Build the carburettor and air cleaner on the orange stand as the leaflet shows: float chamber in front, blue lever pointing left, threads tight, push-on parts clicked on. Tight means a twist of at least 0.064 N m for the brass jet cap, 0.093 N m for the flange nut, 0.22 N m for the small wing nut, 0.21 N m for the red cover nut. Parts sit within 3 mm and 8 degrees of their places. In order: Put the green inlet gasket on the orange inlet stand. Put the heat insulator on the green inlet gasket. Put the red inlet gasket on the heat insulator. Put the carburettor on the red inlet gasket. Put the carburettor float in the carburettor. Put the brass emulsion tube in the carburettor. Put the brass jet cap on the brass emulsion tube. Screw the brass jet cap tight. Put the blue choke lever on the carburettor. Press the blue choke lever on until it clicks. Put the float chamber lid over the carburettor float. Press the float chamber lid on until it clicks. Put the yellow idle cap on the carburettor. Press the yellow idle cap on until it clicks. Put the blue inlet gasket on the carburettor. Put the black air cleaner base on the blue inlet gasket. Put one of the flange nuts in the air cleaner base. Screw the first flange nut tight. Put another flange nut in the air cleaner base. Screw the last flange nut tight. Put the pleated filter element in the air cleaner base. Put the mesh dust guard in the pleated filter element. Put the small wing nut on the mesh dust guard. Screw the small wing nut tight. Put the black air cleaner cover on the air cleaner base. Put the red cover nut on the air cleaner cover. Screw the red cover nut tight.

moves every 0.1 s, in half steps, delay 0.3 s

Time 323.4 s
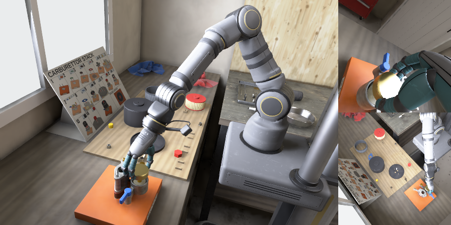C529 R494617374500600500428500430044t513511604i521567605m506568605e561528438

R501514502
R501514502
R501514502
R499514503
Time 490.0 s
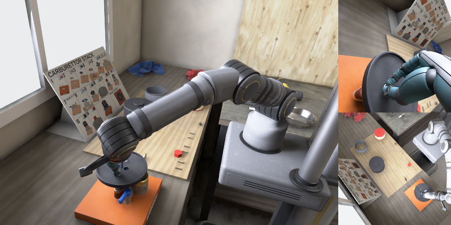C529 R479616371515599507459500591000t515531604i515547604m505538552e550553387

hold
hold
R503498503
hold
Rt500513495i501488495
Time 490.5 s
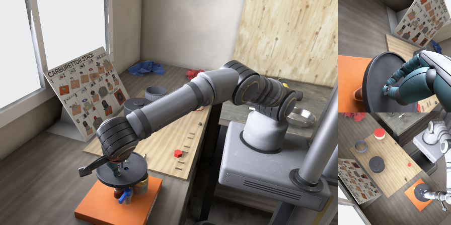C529 R479616371515599507459500591000t515532604i515547604m505538552e550554387

Rt500503499i500497499
Rt500499500i500501500
Rt500499500i501501500
Rt499499500i500501500
Rt499498500i500502500
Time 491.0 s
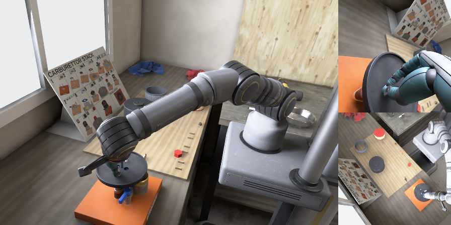C529 R479616371515599507459500591000t515530604i514547605m505538552e550554387

Rt500497500i500503500
Rt499497499i500503499
hold
Rt499499500i499501500m500500502
Rt499498501i499502501m500499505
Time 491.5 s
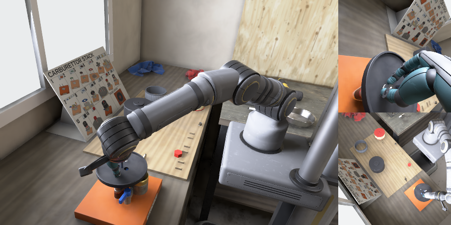C529 R479616371515599507459500591005t515527604i515550605m505538552e550554387

Ri499502501
Rt499499501i499502501m500500505
Rt499499500m500500502
Ri499501500m500500502
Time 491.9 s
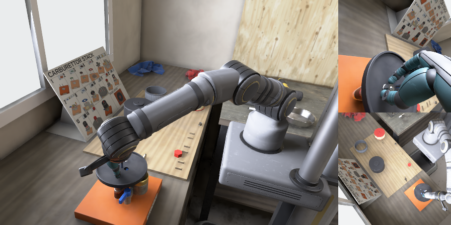C529 R479616371515599507459500591007t514525604i514552604m505537554e550554387

Rm500500502
hold
R501498502500494500500m500500502
R503500503500476500500m500500502
R503500503500452500500
R504498500500428500500
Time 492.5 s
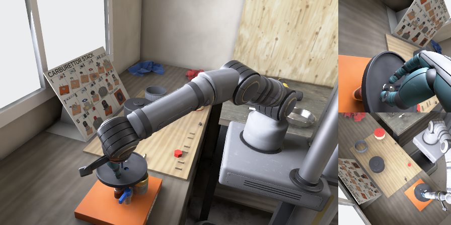C529 R479616371515599507459500591010t513523604i513555605m505537560e550554387

R503498501500410500500m500500501
R504498500500398500500
R504498500500394500500
R506498500500394500500
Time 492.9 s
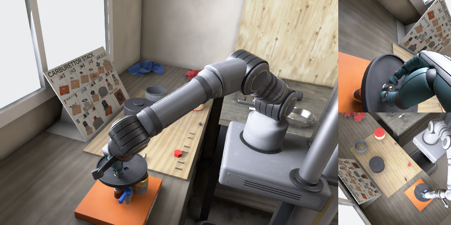C529 R479616371513599511438500578010t513524604i513555605m505537562e553547388

R504500500499400498500
R504500500499414498500
R503500501500432500500
R503498501498458501500
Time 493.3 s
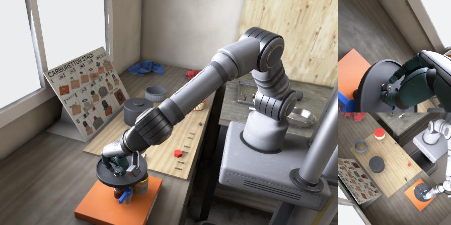C529 R480616371505598517406500534010t513524604i513555605m505537562e561535394

Rt500503500i500497500
R499498503t500504500i500496500
hold
R499500503500500500500t499504500i500496500
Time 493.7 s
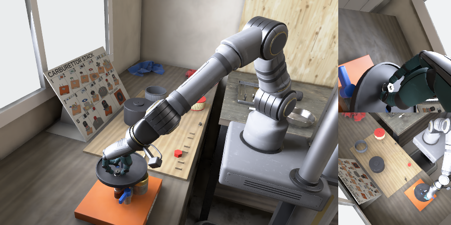C529 R480616371500598518400500499010t513524604i513555605m505537562e564529400

Rt499499500i500496500
hold
Rt501508498i501494498m500500499
Rt502518494i503486494m500500497
Rt503525490i504479490
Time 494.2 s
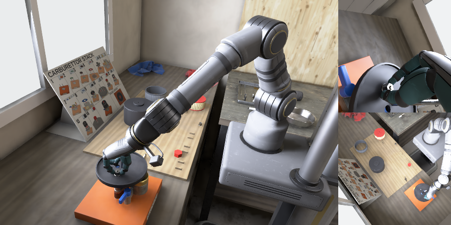C529 R480616371499599517400500497006t513525605i513550606m505537562e564529401

Rt503524490m500500497
Rt502520493i502484493m500500497
Rt501517493
Rt500518493i503483492m500500497
Rt500520491i504480490
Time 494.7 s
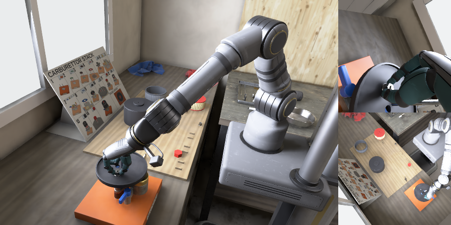C529 R480616371499599517400500497002t514528604i514548605m505537559e564529401

Rm500500498
Rm500500498
Rm500500498
R498498507500504500500
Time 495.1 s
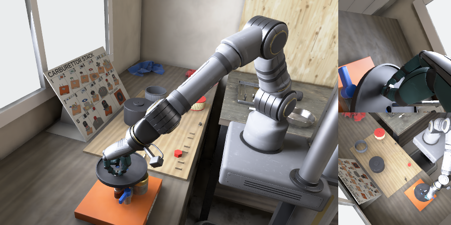C529 R480616370499599517400500497000t515530603i514547604m506537556e564529401

R498498507500514500500
R498498507500526500500t499519492m500501499
R498498507500540500500
R498498507500548500500
R499498509500554500500
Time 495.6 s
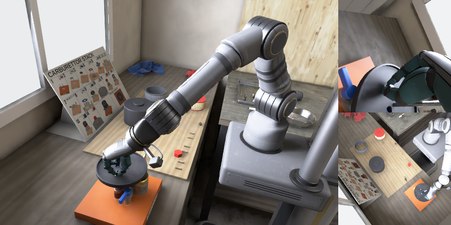C529 R480616370499599517400500498000t515531603i514547604m506537554e564529401

R499498509500556500500
R499498509500556500500
R499498509502556499500
R499498509502556499500
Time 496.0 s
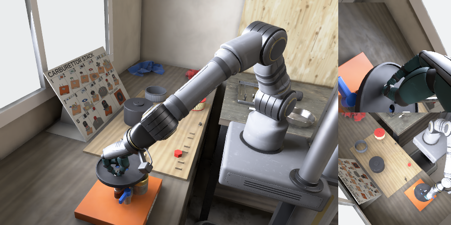C529 R480616370504599516403500524000t515531603i514547604m506538553e563531397

R501498508502556499500
R501498508500556500500
R501498508500556500500
R503498507500556500500
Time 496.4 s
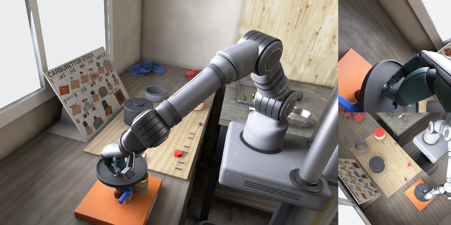C529 R479616370508599515412500547000t515531603i514547604m506538553e560536393

R503498507500556500500
R503498507500554500500
R504498505500552500500
R504498505500544500500
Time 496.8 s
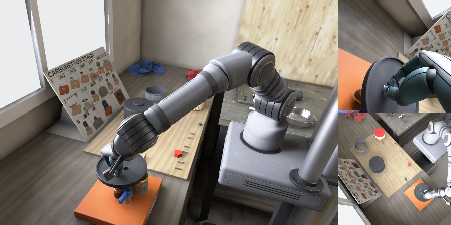C529 R479616371512599511432500573000t515531603i514547604m506538553e556542389

R504498505502534499500t498519492
hold
R506498504499512498500
R506498504
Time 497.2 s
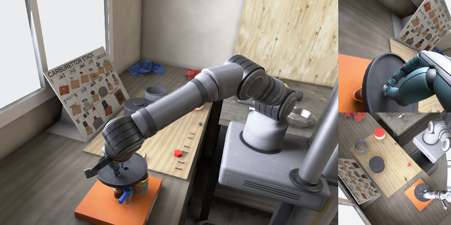C529 R479616371515599508453500588000t515531603i514547604m506538553e552550387

hold
hold
R503498501500500500500
hold
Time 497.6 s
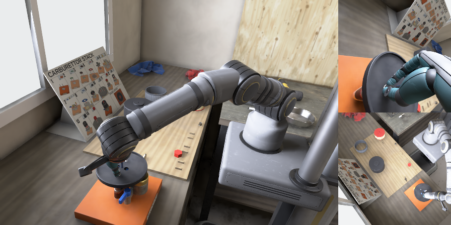C529 R479616371515599507459500591000t514531603i514547604m506538553e550553386

hold
R503498503
hold
R501498502
hold
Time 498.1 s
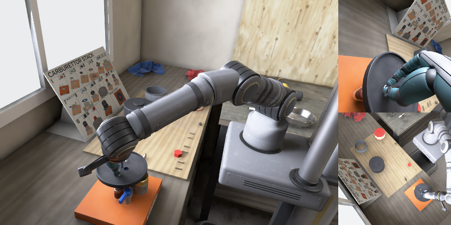C529 R479616371515599507459500591000t513531603i514547604m506538553e550554386

hold
R503498503
hold
Rt501514495i502487494
Rt500504499i500496499
Rt500499500i500501500
Rt500499500i500501500
Rt500499500i500501500
Rt500498500i500502500
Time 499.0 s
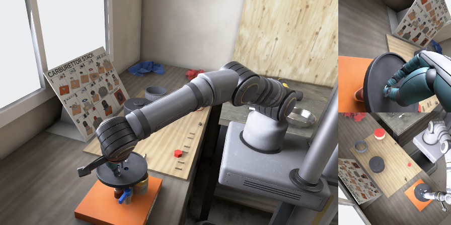C529 R478616371515599507459500591000t512530604i514546604m506538553e550554386

Rt500497500i500503500
Rt500498499
hold
hold
hold
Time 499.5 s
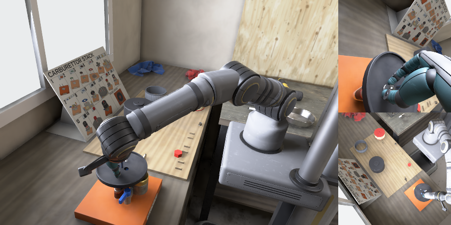C529 R479616371515599507460500591005t512526604i514551604m506538553e550554386

hold
R503498503500478500500t500499501m500500501
R505498502500454500500i500501500m500498503
R505498502500426500500t500498501i499502501m500497505
R505498502500408500500i499503501m500500504
R504498500500396500500m500500503
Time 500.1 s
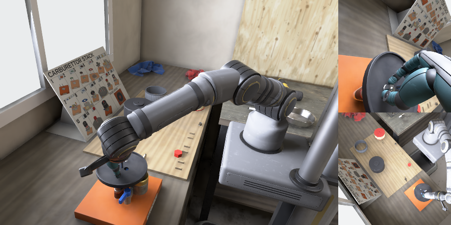C529 R479616371515599507458500591006t513526603i514551604m506538553e550553386

R504498500500392500500m500500502
R506498500500392500500m500499503
R504500500500394500500m500500502
R504500500500408500500m500500502
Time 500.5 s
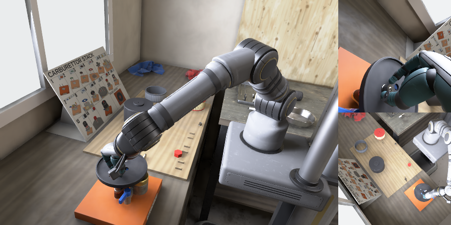C529 R479616371510599514419500559009t512524604i513554605m506536558e557541390

R504500500500424500500
R503498501498450501500m500501501
Rt500502500i500497500m499501501
Rt500504500i500494500
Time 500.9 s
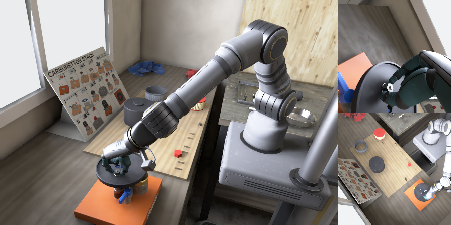C529 R480616371502598518400500509009t512524604i513555606m506536561e563531398

hold
R499500503500500500500t500504500i501494500m500500501
Rt501504499i501494498
Rt501513496i502486494m500500498
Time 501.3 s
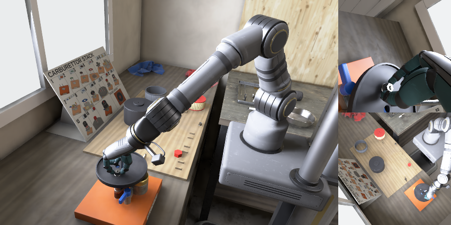C529 R480616371498599517400500492006t513526604i513551606m505536562e565528401

Rt503521492i504479490
Rt503523490i505478489m500500497
Rt502521492i503481492m500500497
Rt501521491i504479490
Rt499519492m500500497
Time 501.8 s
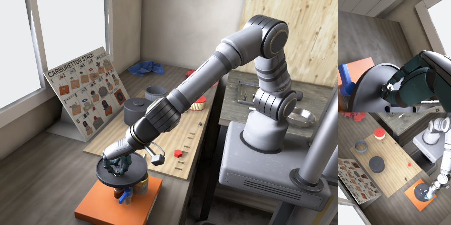C529 R480616371498598517400500492003t513527604i513548605m505537561e564528401

Rt499520491i502479489
Rm500500497
hold
hold
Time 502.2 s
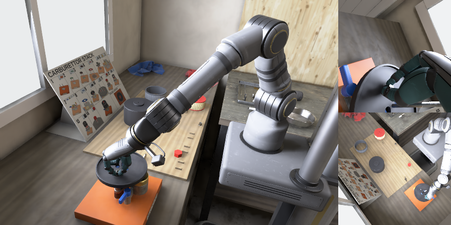C529 R480616370498599517400500492000t515530603i515546605m505537557e564528401

R499498509500506500500m500500498
R499498509500518500500
R499498509500532500500
R499498509500546500500m500501499
R499498509502554499500
R497498510502556499500
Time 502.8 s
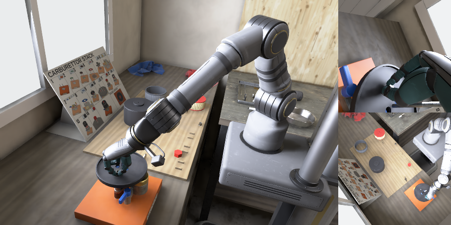C529 R480616370499599517400500494000t515531603i515546605m505537554e565528401

R497498510502558499500
R499498509500558500500
R500498511500560500500
R500498511500560500500
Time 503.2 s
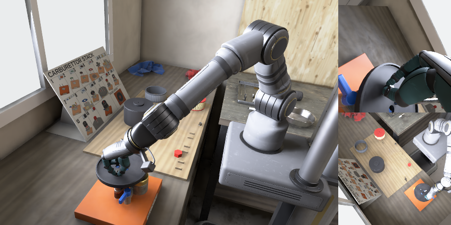C529 R480616370503599517402500519000t514531603i515546605m505538553e563531397

R502498510502558499500
R502498510502558499500
R502498510500558500500
R504498509500560500500
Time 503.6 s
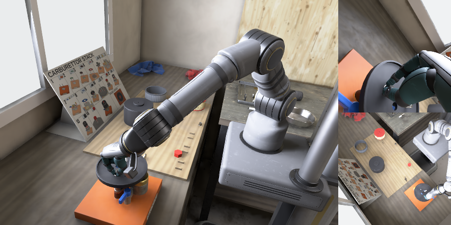C529 R479616370508599515412500547000t514531603i515546605m505538553e560536392

R504498509500558500500
R506498509501556497500
R505498507501550497500
R505498507499542498500
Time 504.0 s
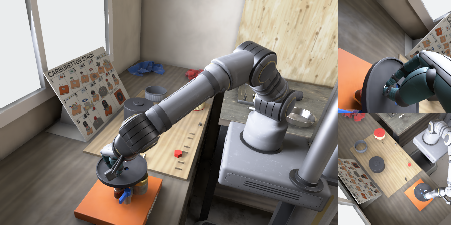C529 R479616370512599512430500572000t513530603i515546605m505538553e556543389

R507498506500532500500
R507498506
hold
hold
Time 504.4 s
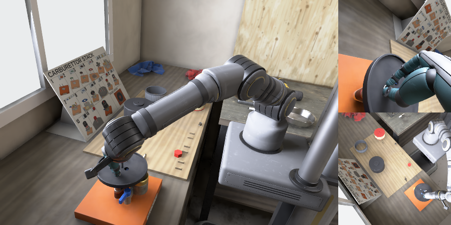C529 R479616371515599508452500588000t513530603i515546605m505538553e552551386

Rt503520491i503480490
hold
hold
R503498503500500500500
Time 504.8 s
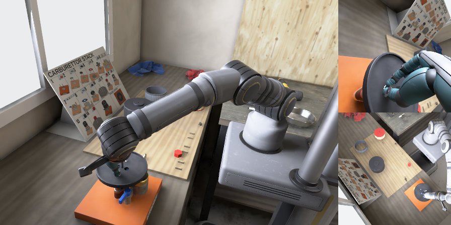C529 R479616371515599507459500591000t513530603i515546605m505538553e551553386

hold
hold
hold
R503498501500500500500
